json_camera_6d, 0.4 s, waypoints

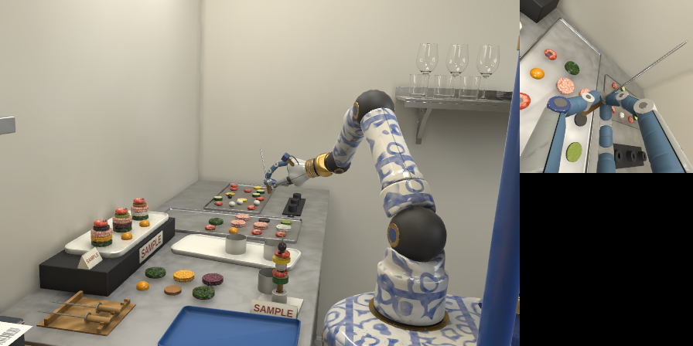R 33 21 1567, -83 22 52, 37 -48 80, 7, tips 0 -18 146, 8 4 146, -7 3 145. Base. Camera 498, 4 -98 -20
{"arm": {"position": [0.033, 0.021, 1.567], "rotation": [-0.425, -0.849, -0.315, 0.369, -0.480, 0.796], "gripper": 0.007, "thumb": [0.000, -0.018, 0.146], "index": [0.008, 0.004, 0.146], "middle": [-0.007, 0.003, 0.145]}, "base": [0.000, 0.000, 0.000]}

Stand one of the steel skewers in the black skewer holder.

{"arm": {"position": [0.074, 0.043, 1.653], "rotation": [-0.256, -0.888, -0.382, 0.461, -0.460, 0.759], "gripper": 0.000, "thumb": [0.000, -0.002, 0.139], "index": [-0.001, -0.007, 0.138], "middle": [-0.001, -0.005, 0.140]}, "base": [0.000, 0.000, 0.000]}
